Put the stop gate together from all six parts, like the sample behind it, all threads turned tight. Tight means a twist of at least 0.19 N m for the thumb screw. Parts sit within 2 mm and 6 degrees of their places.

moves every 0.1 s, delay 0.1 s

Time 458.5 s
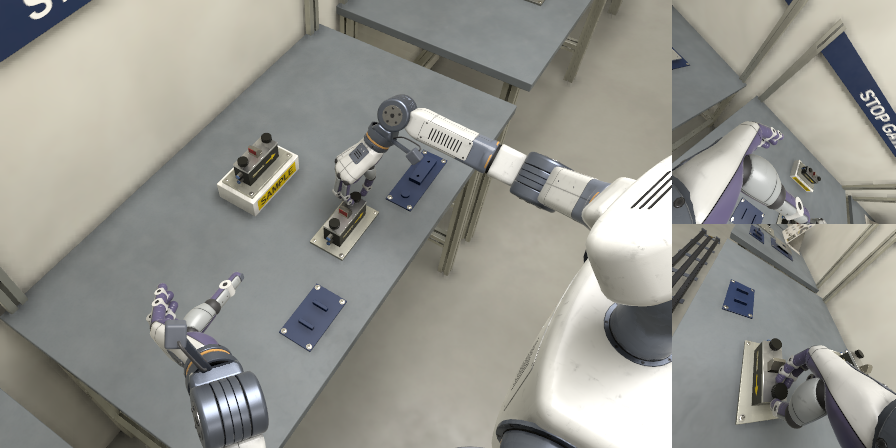C555 R511773465501600500408501461022t515527624i524563625m506563626r490541566l478539559e600729438 L454683354514525596592461496096t515512623i521394624m504394625r487393622l472396602e485725255

R501499500500555501500t502527491i498490497m499488495r500500497l501500497
R500499501500554501500t504535485i498484494m498483491e510522477
R499500501500556500500t504532486i498484494m499482491r500500497
R499499501501556500500i498484494r500500497l501500498
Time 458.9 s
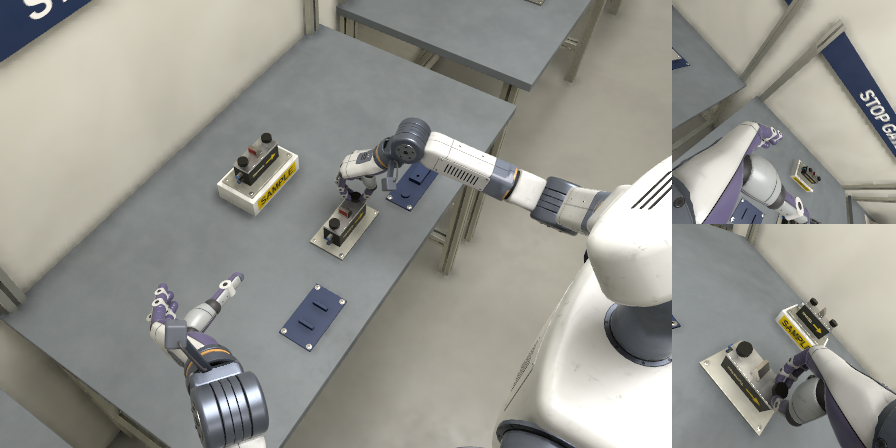C555 R511774465500600499407500537016t516532624i524563625m505563625r490541563l479540557e610738431 L454683354514525596592461496096t515512623i521394624m504394625r487393622l472396602e485725255

R499499501501556500500t502530487m500483492l501501498
R499499501501557500500t502528488i497486495m499485493r500500497l500501498
R499500501500556499500t501525490i497488496m499486494l500500498
R500500501500557499500t501523491i498489496m499488495r500501497l500500498
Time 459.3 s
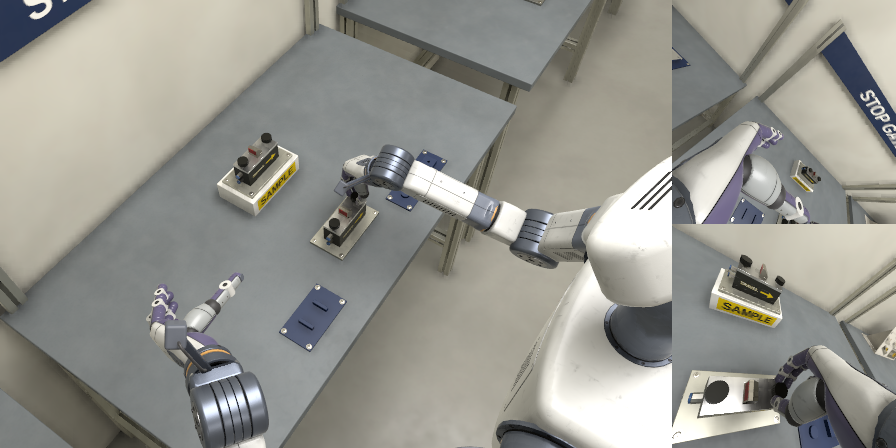C555 R511774465499600500463500593016t516531624i524562625m507562625r490541560l479540554e600747418 L454683354514525596592461496096t515512623i521394624m504394625r487393622l472396602e485725255

R500500501500556499500t501522493i498490497m499489496l500501498
R500500501500556498500t501521493i498491497r500501498l500501498
R500500501500556498500t501520493i498492497m499490496r500501498e444477491
R500500500500556498500t501519494i499493498m499492497l500501499
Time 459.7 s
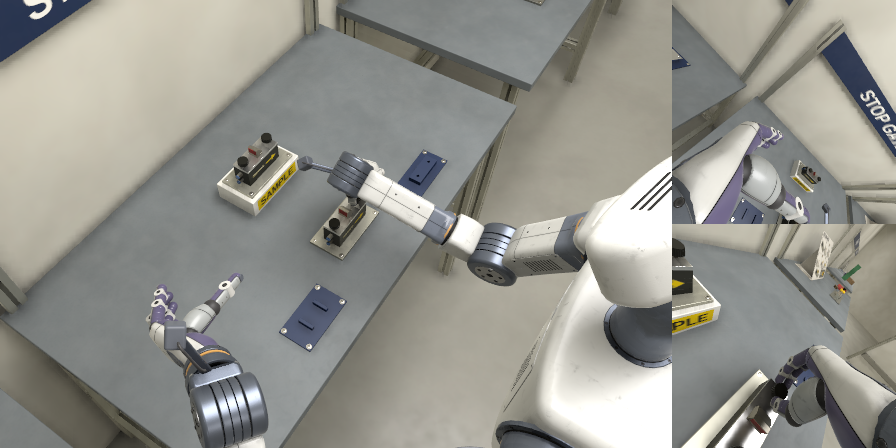C555 R511773465499600500541501591017t516530624i523562625m507562625r490542557l478541552e578746408 L454683354514525596592461496096t515512623i521394624m504394625r487393622l472396602e485725255

R501500500500555499500t500518494r500501499
R501500500500546499500t501520493m499491496
R501500500500534499500e468470501
R501500499499519499500
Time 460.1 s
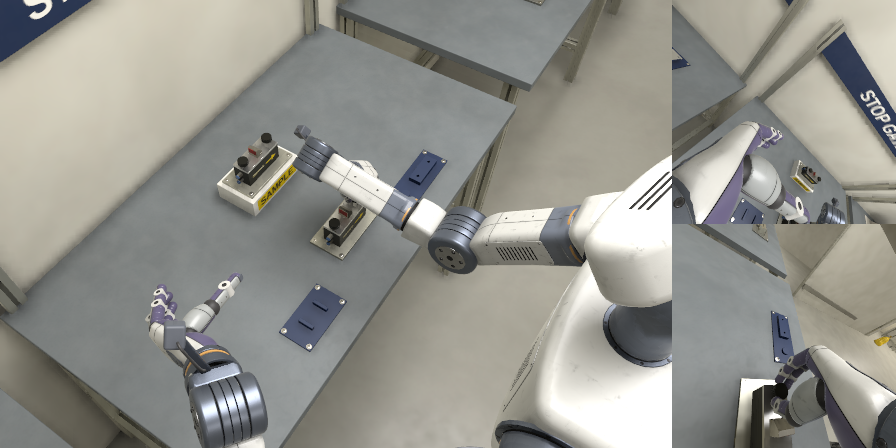C555 R511773466500600501591500542017t515530624i524562625m506562625r490542556l478542551e558732407 L453683354514525596592461496096t515512623i521394624m504394625r487393622l472396602e485725255

Rt502522492i499492497m500490495
Ri498491497
R501500499500500500500t501523493
Rt501524492i498491497m500489496
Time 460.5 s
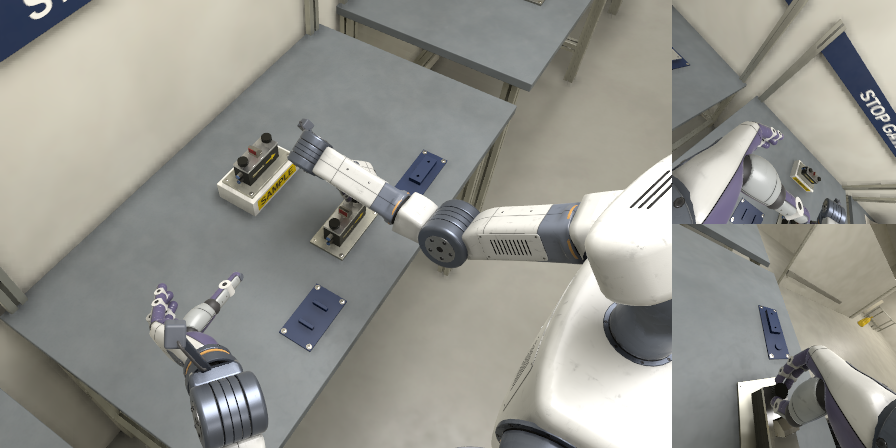C555 R511773465500600500595500531017t515530624i523562625m506562625r490542556l478542551e553727407 L454683354514525596592461496096t515512623i521394624m504394625r487393622l472396602e485725255

hold
Rt500514496i499495498m500494497
R501500500499497500500t500501500i500499500m500499500
R501500500499491500500t500498500i500502500m499502500
R501499500500482500500t500496500i500504500m500504500
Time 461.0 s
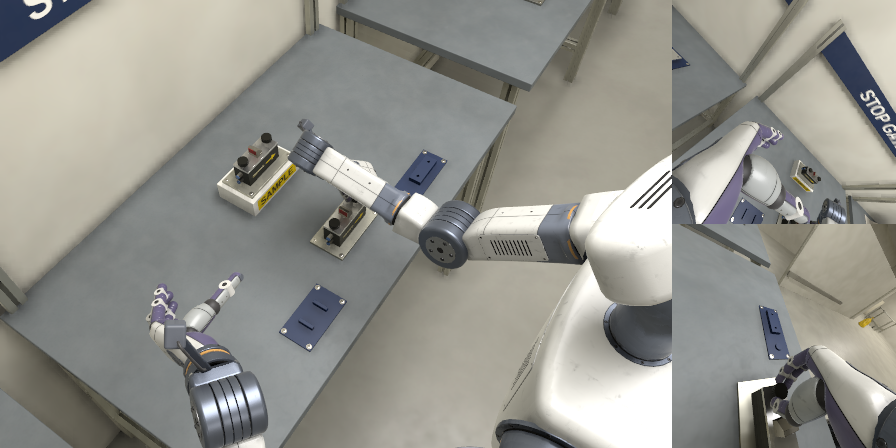C555 R511773466500600500594500533019t516529625i523563625m506562626r490542556l478542551e553728407 L454683354514525596592461496096t515512623i521394624m504394625r487393622l472396602e485725255

R500498500500470500500i500504500e525527495
R500498500500456500500i500502500
R500499500500447500500m500502500
R500500499500443500500i500501500m500502500r500498503l500500502e554530503
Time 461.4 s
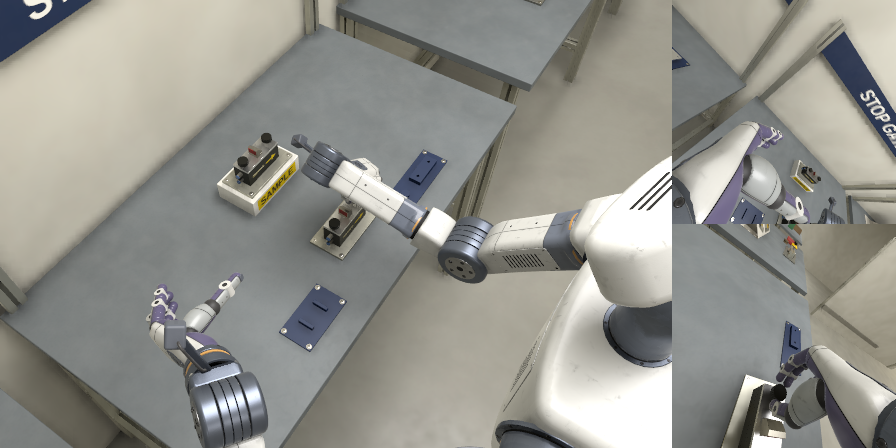C555 R511773466500600500567500574026t516525624i523566625m506566625r490542556l478542551e563738405 L454683354514525596592461496096t515512623i521394624m504394625r487393622l472396602e484725255

R500500500500442500500r500498506l501498505e558522513
R500500500500442501500i500502500m500501500l500498503e559514521
R500500500499443501500t499500500l501498505
R500500500499443501500r500500502l500500503
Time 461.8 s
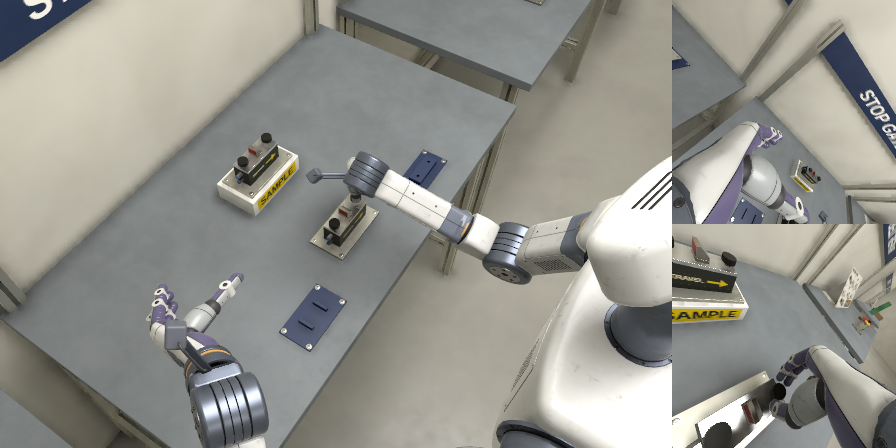C555 R511773465501600500490500599027t516525624i523568625m506568625r490540561l478540555e585748410 L454683354514525596592461496096t515512623i521394624m504394625r487393622l472396602e485725255

R500499501499443501500r500500502
R500499501500443501500r500500502l500500502
R499499501499443501500r500500502
R500500501499443501500r500500502
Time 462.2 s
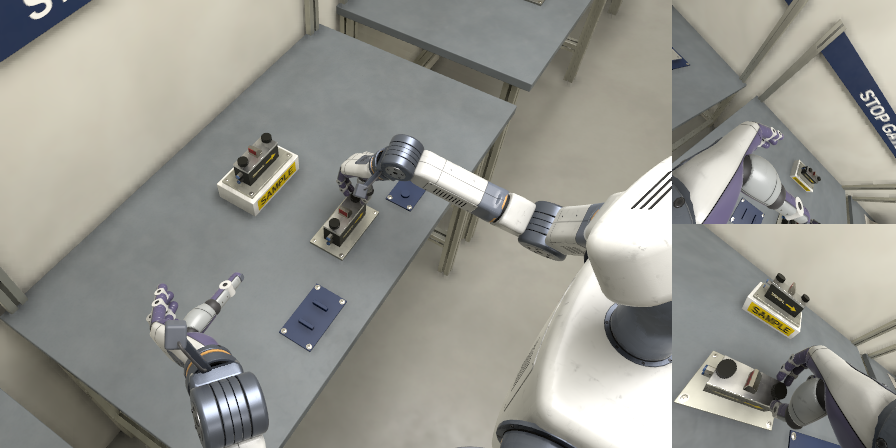C555 R511773465502600501420501560028t515525624i523568625m506568625r490540564l478540558e604745421 L454683354514525596592461496096t515512623i521394624m504394625r487393622l472396602e485725255

R500499503499444501500r500500502
R500499503498445501500
R499498503498446501500
R499499502498444501500
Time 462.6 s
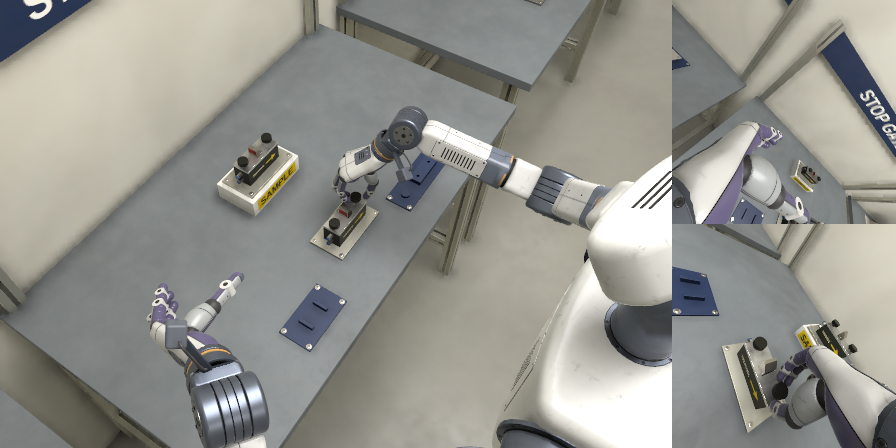C555 R511773465501600501402502483028t515525624i523568625m506568625r490540566l478540559e608734434 L454683354514525596592461496096t515512623i521394624m504394625r487393622l472396602e485725255

R499499501498448501500
R498500501499458501500
R499500500499472500500
R500500500499487500500
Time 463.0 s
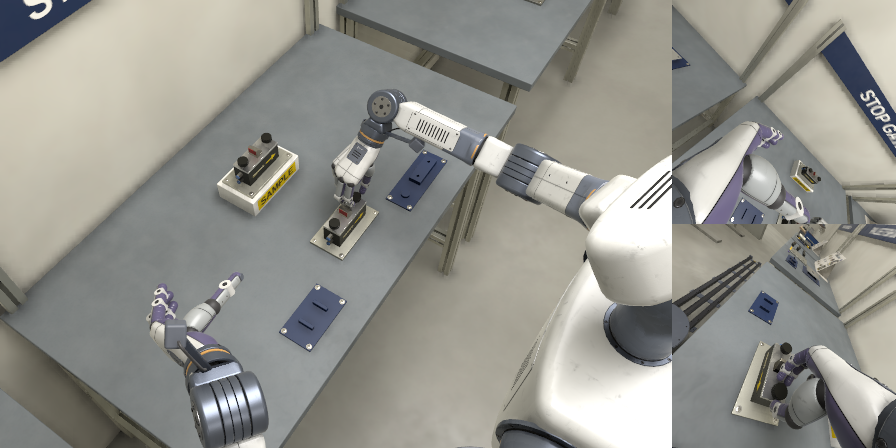C555 R511774465500600500434500425028t515525624i523568625m506568625r490540566l478540559e592725440 L454683354514525596592461496096t515512623i521394624m504394625r487393622l472396602e485725255

R501499500500496500500
hold
hold
hold
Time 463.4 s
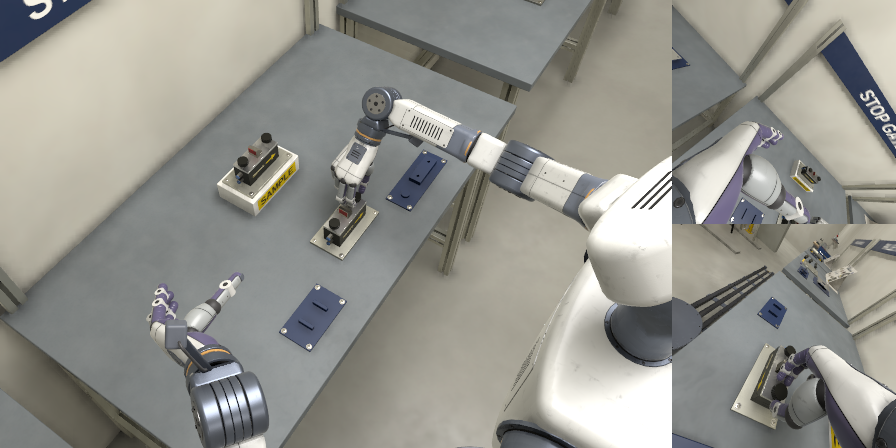C555 R511773465500600500440500420028t515525624i523568625m506568625r490540566l478540559e589723440 L454683354514525596592461496096t515512623i521394624m504394625r487393622l472396602e485725255

hold
R499501500
hold
hold
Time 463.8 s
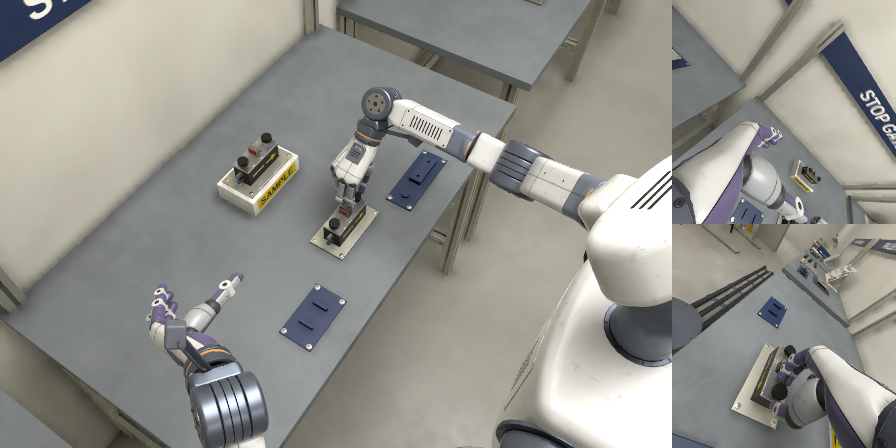C555 R511774465500600500439500420028t515525624i523568625m506568625r490540566l478540559e589723440 L454683354514525596592461496096t515512623i521394624m504394625r487393622l472396602e485725255

hold
R500500500500504500500t500505500i500497500m500495500
R500500500500509500500
R500500501500519500500t500505500i500497500m500495500
R500500500500529500500t500499500i500497501m500497500
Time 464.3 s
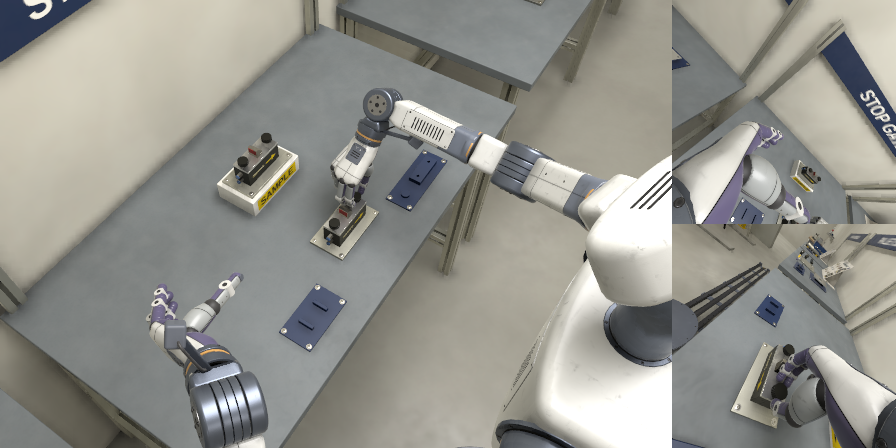C555 R511774465500600500435500424022t515528625i523566625m506564625r490540566l478540559e590724440 L454683354514525596592461496096t515512623i521394624m504394625r487393622l472396602e485725255

R501500500500542500500i500497501
R501500499500550500500t502507499i500499500m500497499e540523487
R501500500500554500500t503521494i499493497m499491496r500500498l501500499
R500500500500554501500t504531488i498488495m499485493r500500497l501500497
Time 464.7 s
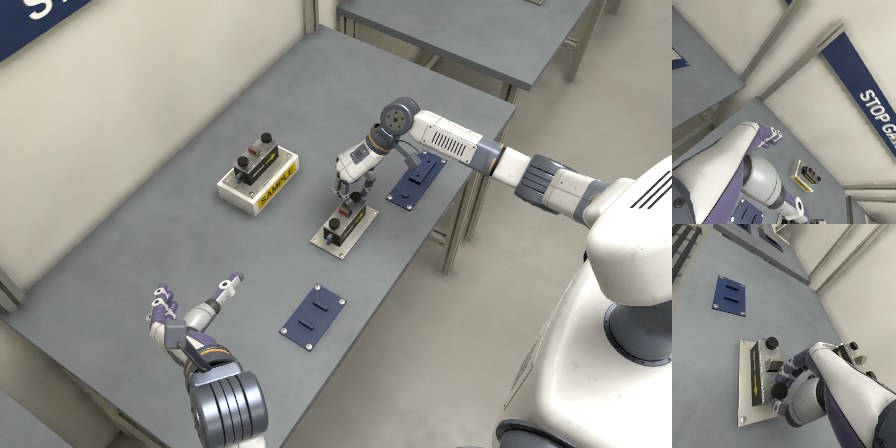C555 R511774465501600500405501470020t514528625i524564626m506563626r490540566l478540559e604731437 L454683354514525596592461496096t515512623i521394624m504394625r487393622l472396602e485725255

R499500500501555501500t503526490e511522477
R499499500501555500500r500500497
R499499500501556500500t502524491m500487494r500500497l500500498
R499499500501556500500t502522493i499490497l500500498
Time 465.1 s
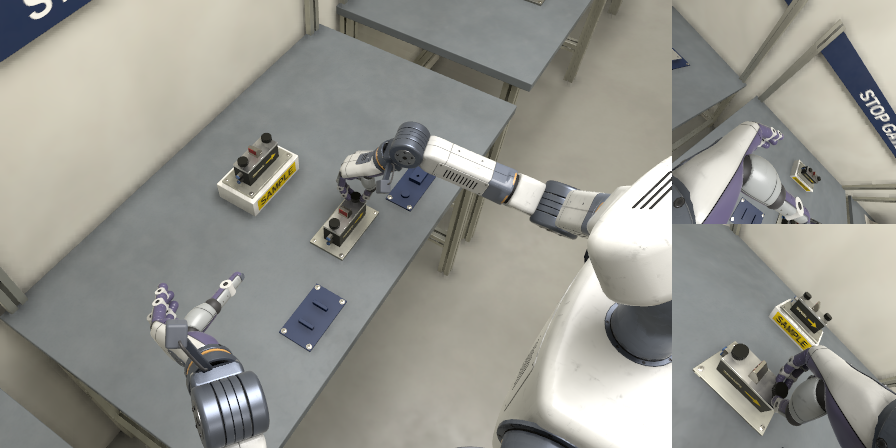C555 R511774465500600499411501546016t515531624i523563625m506562625r490540563l479540556e609740428 L454683354514525596592461496096t515512623i521394624m504394625r487393622l472396602e485725255

R499499501501557500500t501520493i499491497m500488495r500500497l500500498
R499500501500556499500t501519494i499492498m499490496l500501498
R499500501500557499500t501517494i499494498m499491496r500501497l500501498
R500500501501557499500t501516495l500501498
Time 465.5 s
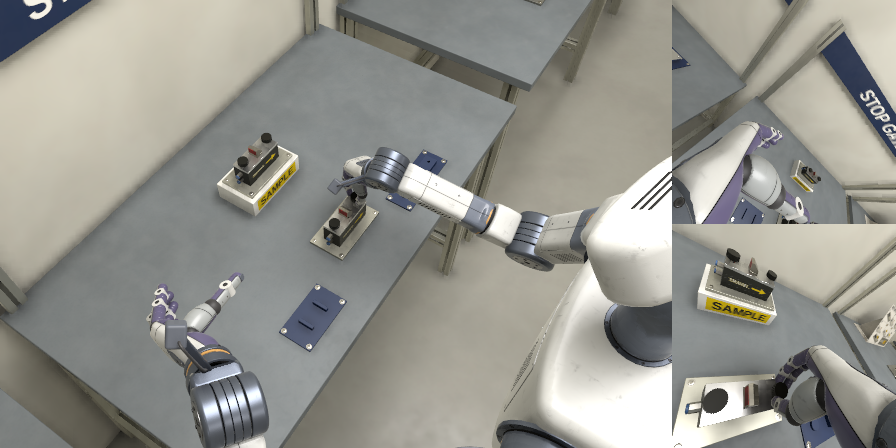C555 R511774465499600499472501596017t515531624i524562625m507562625r491540559l479540554e595748415 L454683354514525596592461496096t515512623i521394624m504394625r487393622l472396602e485725255

R500500501501556498500t501515496i499495499m500492497l500501498
R500500500500556498500t501517495m500491497r499501498
R500500500500557499500t501519494i499494498e445470496
R500500500500555499500t502518494i499495498r499501499
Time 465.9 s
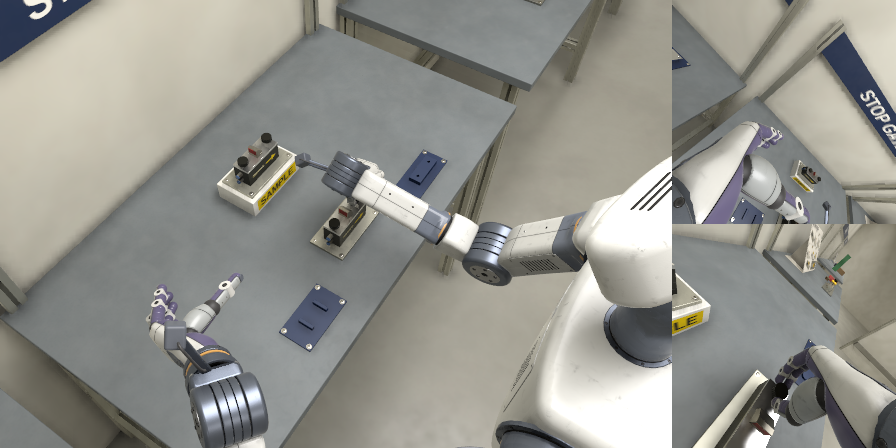C555 R511774465499600500550501586017t514530624i524562625m506562625r490541557l478541551e572743407 L454683354514525596592461496096t515512623i521394624m504394625r487393622l472396602e485725255

R500500500500546499500t502516495i499496498m500492496r500502499
R500500500499534499500t502515496i499497499m500492497e467469501
R500500500499519499500t502516495i499496498
Rt503519494i499494498m499490496
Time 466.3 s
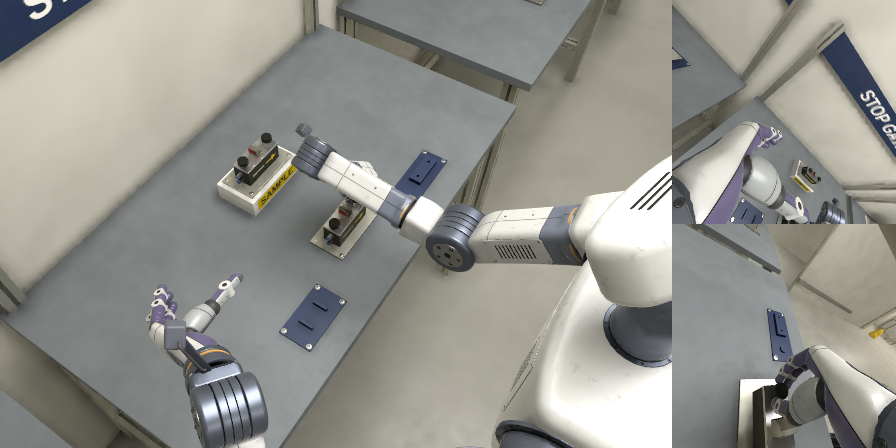C555 R511774466499600500593501537017t514530624i523562625m507562625r490543556l478542551e555730407 L454683354514525596592461496096t515512623i521394624m504394625r487393622l472396602e485725255

hold
Rt503521493i499493498m499489495
Rt502522493i499492498m500488495
Rt501512497i499496499m500493498
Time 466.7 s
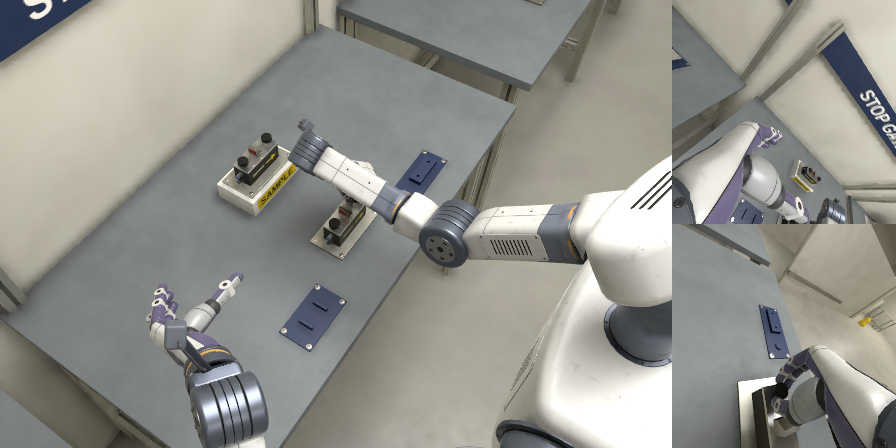C555 R511774465500600500595500532017t514530624i523562625m506562625r490543556l478542551e553728408 L454683354514525596592461496096t515512623i521394624m504394625r487393622l472396602e485725255

R501500500500498500500t500501500i500499500m500499500
R501499500500492500500t500498500i500502500m499502500
R500498500500483500500t500496500i500504500m500504500e515517497
R500498500500470500500i500504500m500504500
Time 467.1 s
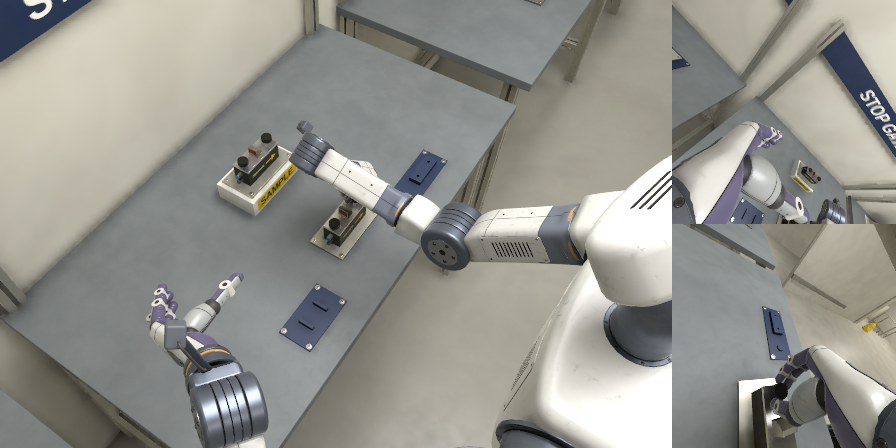C555 R511773465500600500592500539021t515528625i524564625m506563626r490543556l478542551e554729407 L454683354514525596592461496096t515512623i521394624m504394625r487393622l472396602e485725255

R500499500500456500500i500502500
R501499500500447500500m500503500r500498504l500500502
R501499500500443500500i500501500l500499503e554530504
R500500500500443501500r500498507l501497504e558521514
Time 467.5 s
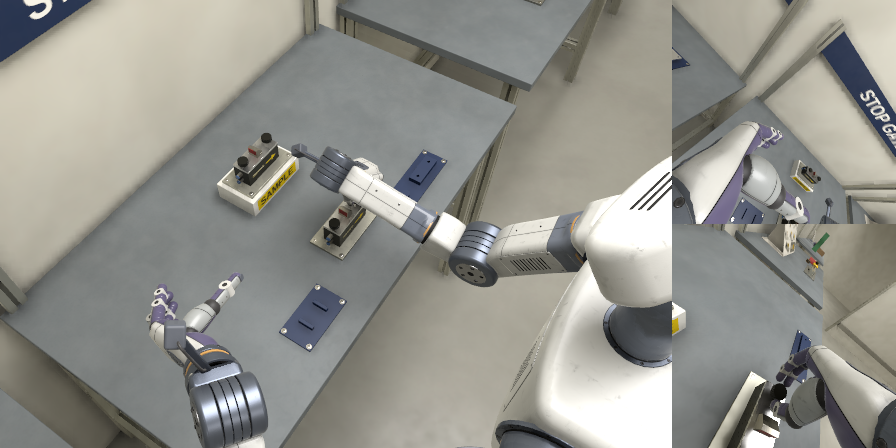C555 R511773465500600500550500587026t514526624i524567625m506567626r490542558l478541552e568742405 L454683354515525596592461496096t515512623i521394624m504394625r487393622l472396602e484725255

R500500500500443501500l501498505e560513522
R500500500500443501500m500500499l500500503
R500500501500443500500r500500502l500500503
R500500501500443501500r500500502
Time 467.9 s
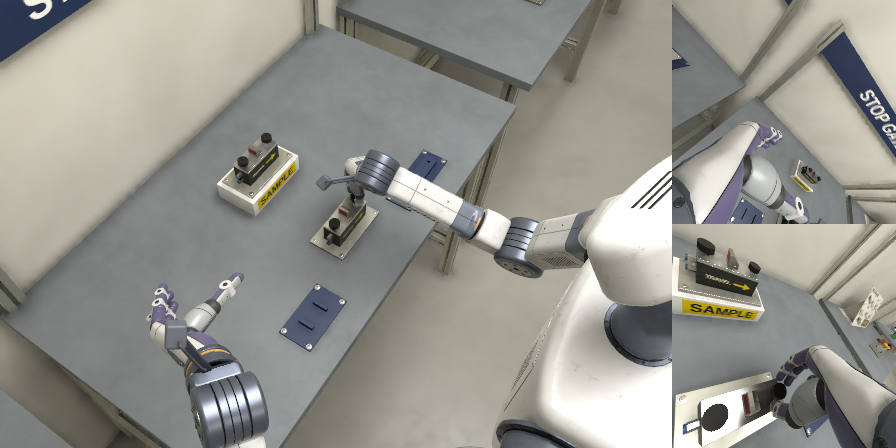C555 R511773465501600500470500595027t514526624i524568625m506568625r490541563l478540557e592748413 L454683354514525596592461496096t515512623i521394624m504394625r487393622l472396602e485725255

R500499501499442501500r500500502
R500499501499443501500l500500501
R500499502499445501500r500500501
R500499503498446501500
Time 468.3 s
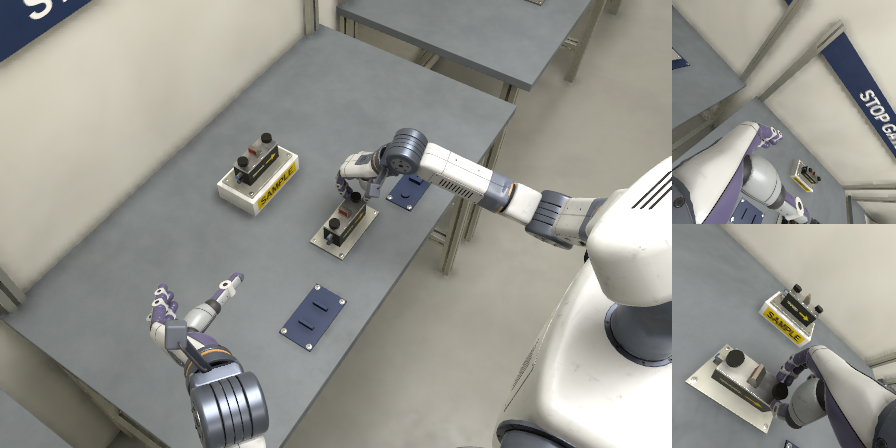C555 R511773465502600501409501542027t514526624i524568625m506568625r490541565l478539559e608742426 L454683354514525596592461496096t515512623i521394624m504394625r487393622l472396602e485725255

R499499503498446501500
R499499503499446501500
R499499502499445501500
R499499501498447501500
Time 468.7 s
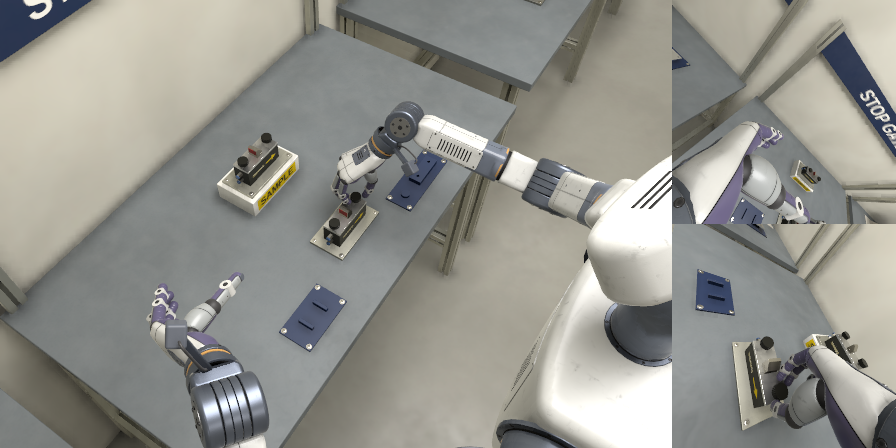C555 R511774465501600501406501466027t514526624i524568625m506568625r490541566l478539559e606731437 L454683354514525596592461496096t515512623i521394624m504394625r487393622l472396602e485725255

R499500501498457500500
R499500501499470500500
R500500500500485500500
R500499500500495500500
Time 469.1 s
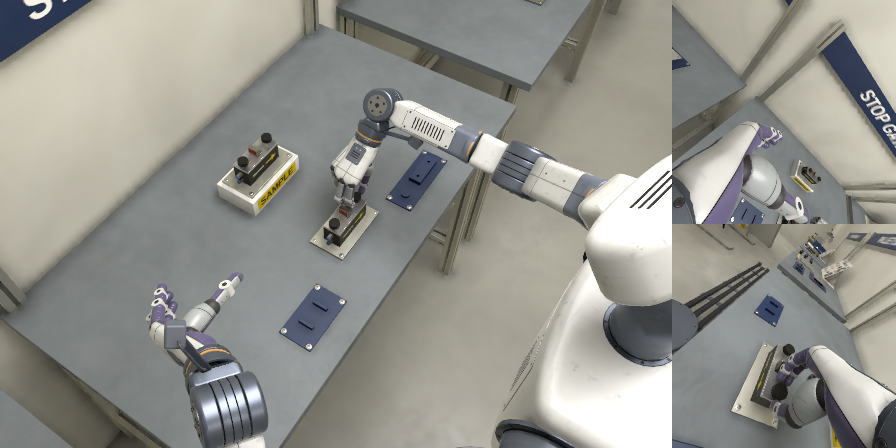C555 R511774465500600500438500421027t514526624i524568625m506568625r490541566l478539559e590723440 L453683354514525596592461496096t515512623i521394624m504394625r487393622l472396602e485725255

hold
hold
R500500500500504500500t501503500i500499500m500498500
R500500500500509500500t501506500i500497500m500496500
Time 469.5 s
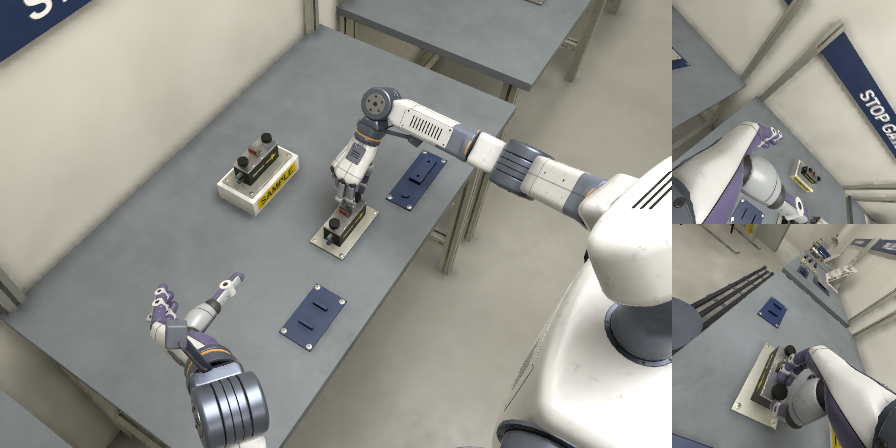C555 R511774465500600500439500421027t514526624i524568625m506568625r490541566l478539559e588722441 L454683354514525596592461496096t515512623i521394624m504394625r487393622l472396602e485725255

R501501501500519500500m500496500
R500500501500530500500t500500499i500496501m500496501
R500500500500542500500t500499499i500496500m500496500
R500500499500550500500t501507498i500499499m500498499e540522487
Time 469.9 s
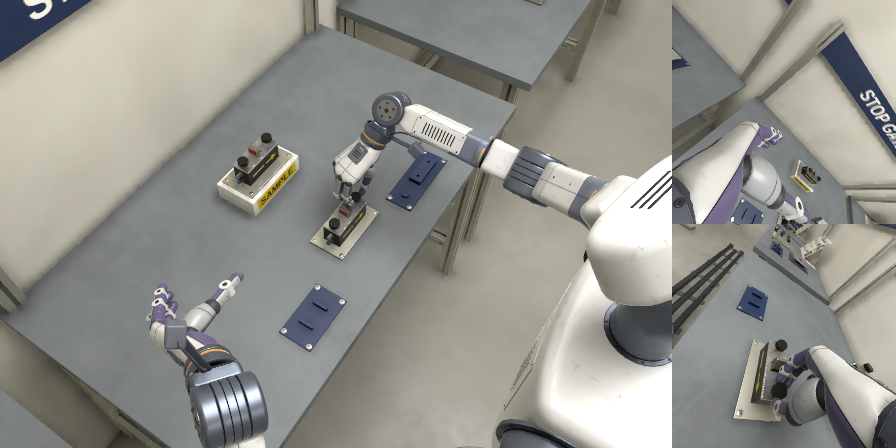C555 R511774466501600500417501445021t514528624i524564626m506564626r490541566l478539559e596726440 L454683354514525596592461496096t515512623i521394624m504394625r487393622l472396602e485725255

R501500499500554501500t502522494i499493497m500493496r500500498l501500498
R500499500500554501500t504533487i498487495m499487493r500500497
R499499500500554501500t505535485i497484494m499484492l501501497e510522478
R498499500501555500500t505533485m499483492r500500497
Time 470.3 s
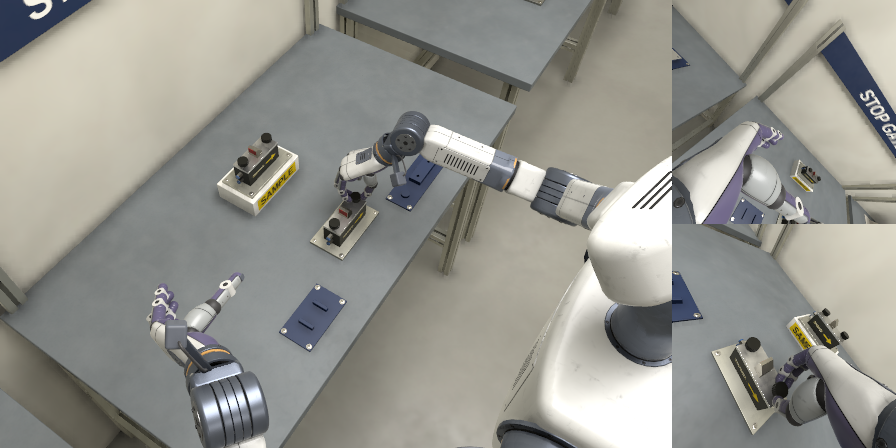C555 R511774465501600499402501518016t514532624i524563625m506563625r490541564l479539557e610735434 L454683354514525596592461496096t515512623i521394624m504394625r487393622l472396602e485725255

R498499500501556500500t505532486m500484493r500500497l501500498
R498499501501557500500t505530487i498485495m500485493l500500498
R499499501501556500500t504528488i499486495m500487494r500500497l500500498
R499500501501556499500t503526490i499488496m500488495l500500498
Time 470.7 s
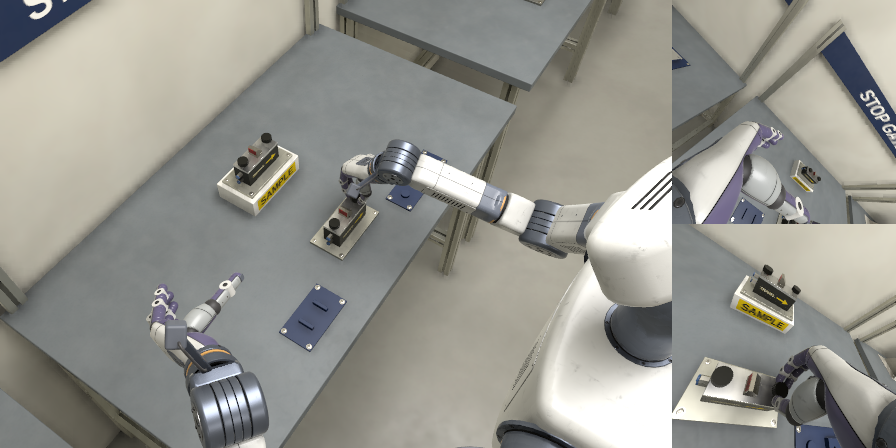C555 R511774465500600499445500583016t515532624i523563625m506562625r490540561l479540555e604745422 L454683354514525596592461496096t515512623i521394624m504394625r487393622l472396602e485725255

R499500501500557499500t503524491i498489496m500489495r500501497l500501498
R499500501500557499500t503522492i498491497m500490496l500501498
R499500501500556499500t503520493i498492497m499491496r500501498e444486485
R500500501500556498500i498492498l500501499
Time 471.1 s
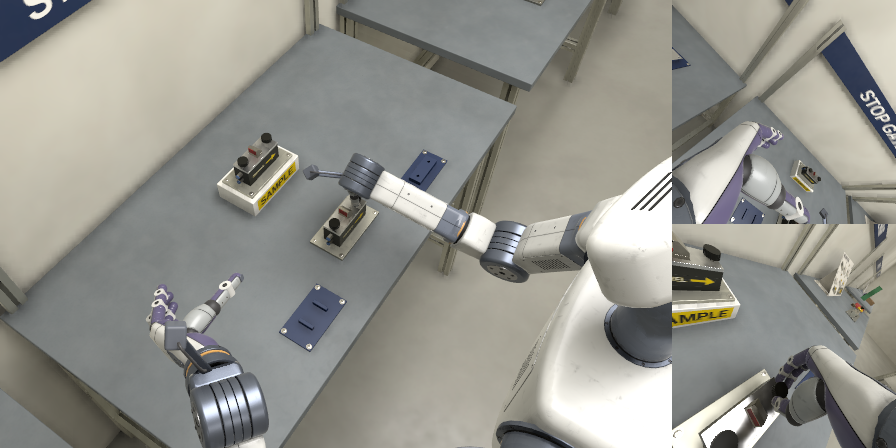C555 R511774465499600500522501598016t514531624i524563625m506562625r490541558l479541552e584747410 L454683354514525596592461496096t515512623i521394624m504394625r487393622l472396602e485725255

R500500501500557498500t503519494m500492497r499501499l500501499
R500500501500555498500t503521493
R501500501500546499500
R501500500500534499500e467470501
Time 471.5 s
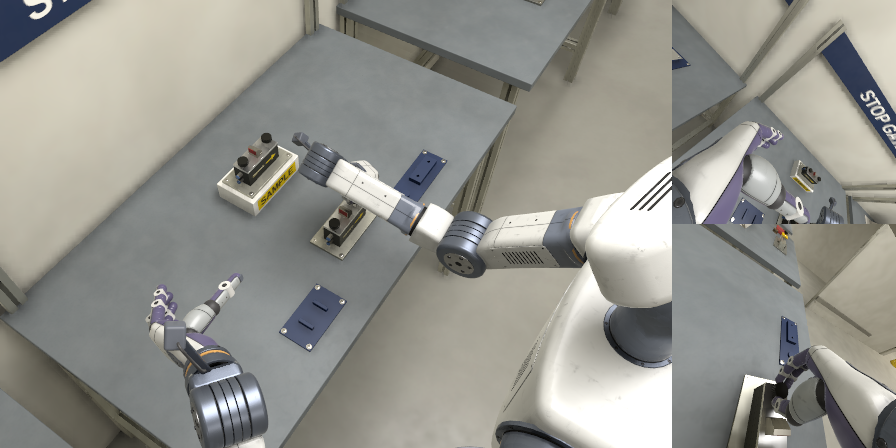C555 R511774465499600500585500553017t514531624i523563625m506563625r490542556l478542551e562736407 L454683354514525596592461496096t515512623i521394624m504394625r487393622l472396602e485725255

R501500500499519499500
Rt504520493i499493497r500501499
hold
Rt503519494i499493498
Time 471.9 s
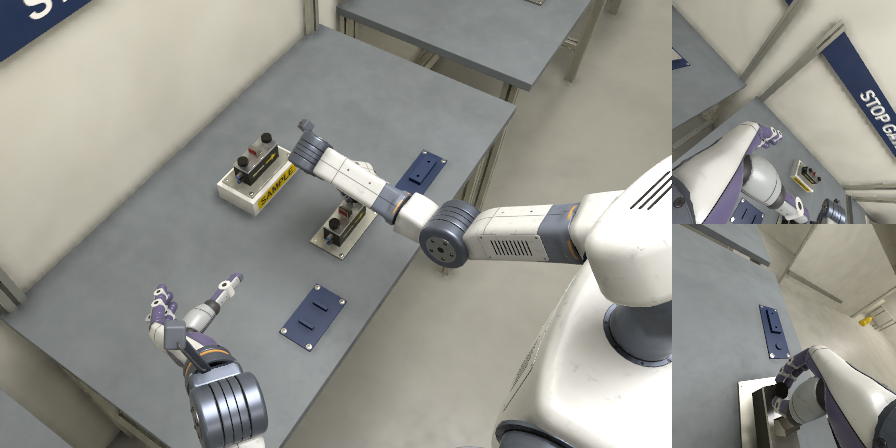C555 R511774465499600500595500531017t514531624i523563625m506562625r490543556l478542551e553728407 L454683354514525596592461496096t515512623i521394624m504394625r487393622l472396602e485725255

Rt503522493i499492498m499491496
Rt502512497i499495499m500495498
R501500500500498499500t500501500i500499500m500499500
R501500500500492499500t500498500i500502500m500502500
R500499500499482500500t500497500i500504500m500504500e514516498
R500498500499469500500i500504500m500504500
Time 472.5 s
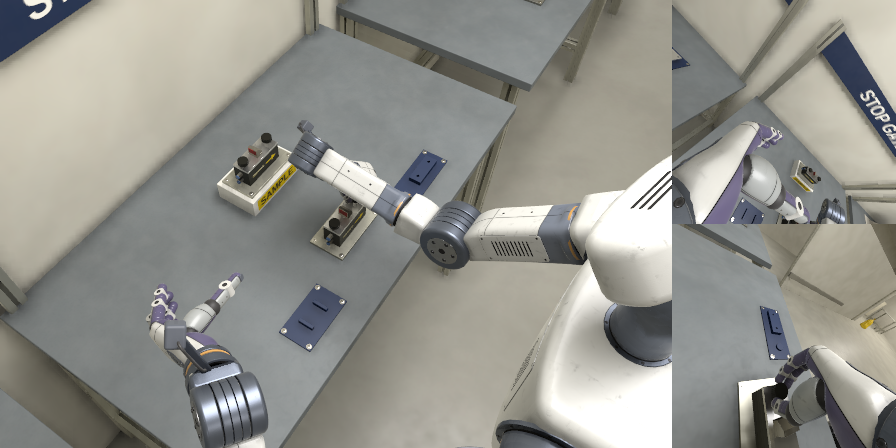C555 R511774466500600501593500536020t514529625i524563625m506563625r490543556l478542551e554729407 L454683354514525596592461496096t515512623i521394624m504394625r487393622l472396602e485725255

R500498500499456500500i500501500
R501499499500447500500t500499500
R501500499500444500500e554530505
R500500499500442500500
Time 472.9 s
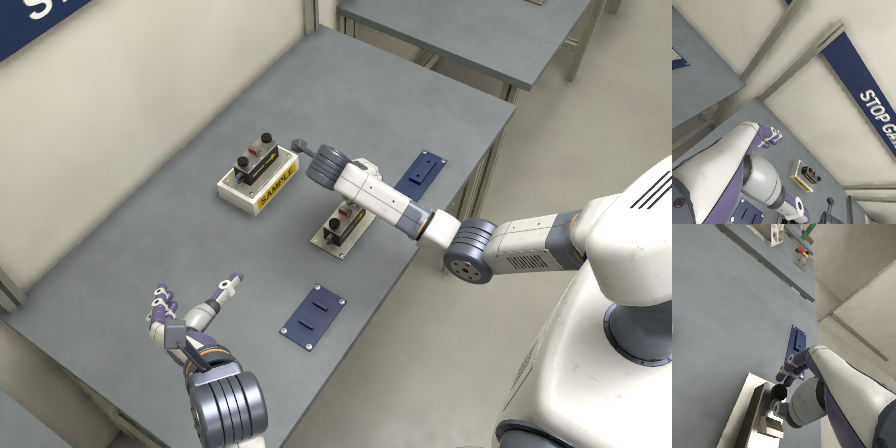C555 R511773466500600500559500581025t514527624i524566625m506567625r490543556l478542551e568741406 L454683354515525596592461496096t515512623i521394624m504394625r487393622l472396602e485725255

R500500500500443500500i500501500m500501500r500499504l500499503e552517510
R500500501500443501500t501499500i500502500
R500500501500443501500r500498507l501498506
R500499501499443501500l500499503
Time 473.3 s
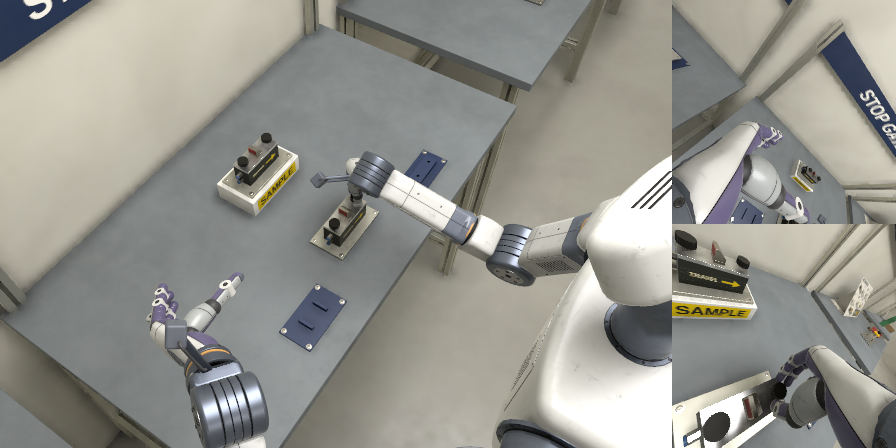C555 R511773465501600500480500598026t514526625i524566625m506568625r490542559l478541553e590749410 L454683354515525596592461496096t515512623i521394624m504394625r487393622l472396602e485725255

R500499501499443501500i500501500r500501503l500500503
R500499502499443501500r500500502l500500502
R500500502499443501500r500500502
R500499502499444501500r500499502
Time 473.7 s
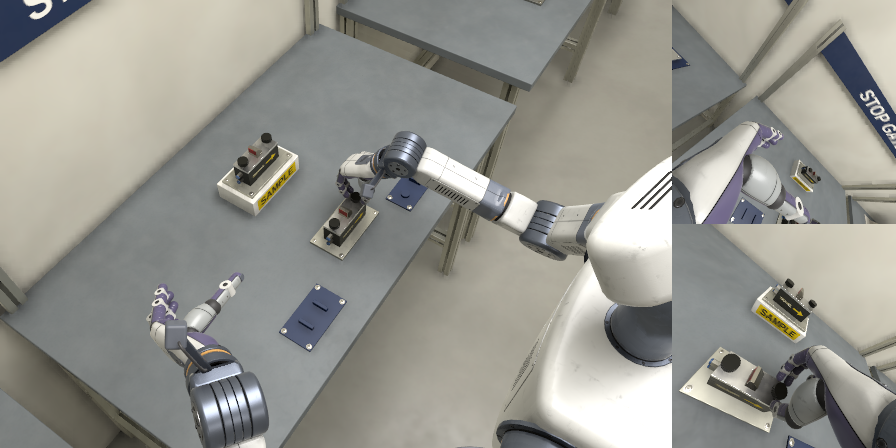C555 R511773465501600501414501551028t515525624i524568625m506568625r490541564l478540557e606744423 L454683354514525596592461496096t515512623i521394624m504394625r487393622l472396602e485725255

R499499502498443501500l501500501
R499499502498443501500e473476522
R499499502498444501500
R499500501499449501500l500499501
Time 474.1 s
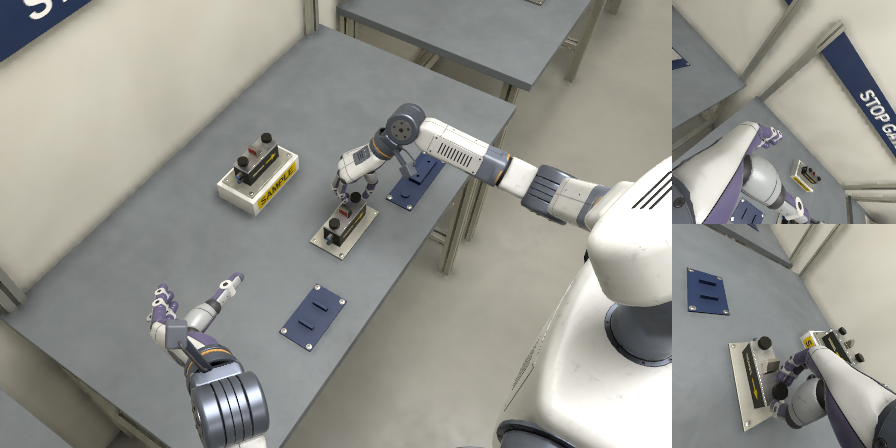C555 R511774465501600501404501471028t515525624i524568625m506568625r490540566l479540559e604733435 L454683354514525596592461496096t515512623i521394624m504394625r487393622l472396602e485725255

R499500501499459500500
R499500500499473500500
R500500500499488500500
hold
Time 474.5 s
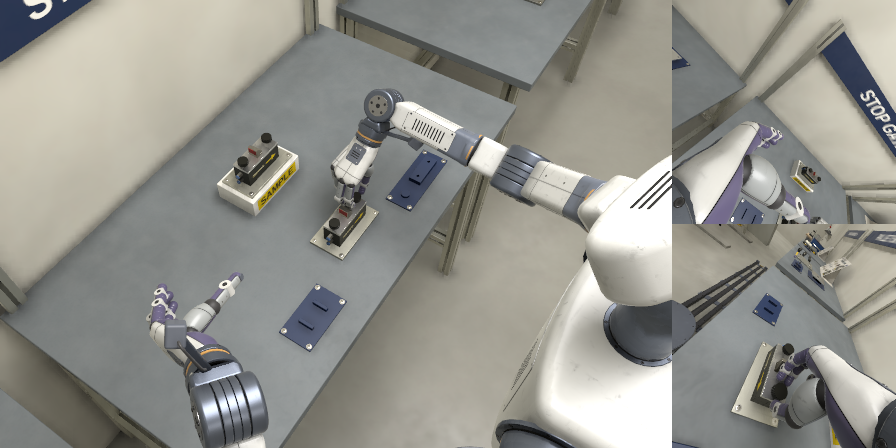C555 R511774465500600500437500422028t515525624i524568625m506568625r490540566l478539560e589724439 L454683354514525596592461496096t515512623i521394624m504394625r487393622l472396602e485725255

hold
R500499501500500500500
hold
Rt500505500i500497500m500495500
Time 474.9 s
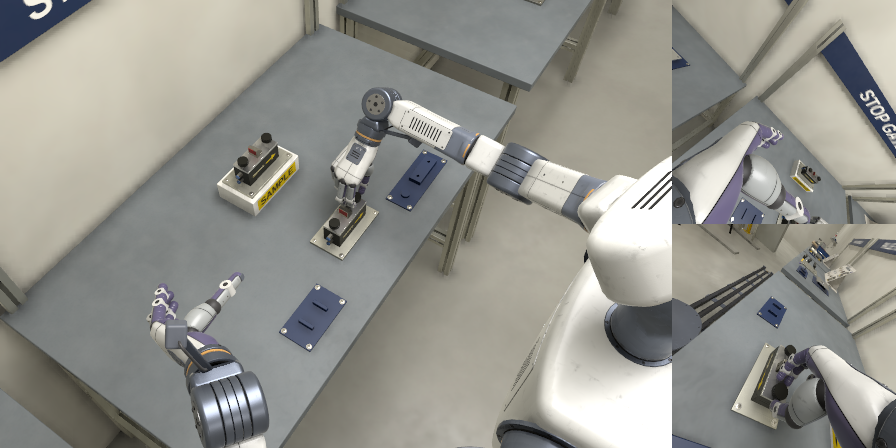C555 R511774465500600500439500421028t515525624i524568625m506568625r490540566l478539560e588724439 L454683354514525596592461496096t515512623i521394624m504394625r487393622l472396602e485725255

R500500500500503500500
R500500500500507500500t500505500i500496500m500495500
R500501500500518500500t500500499i500496501m500497500
R500501500500529500500t500499500
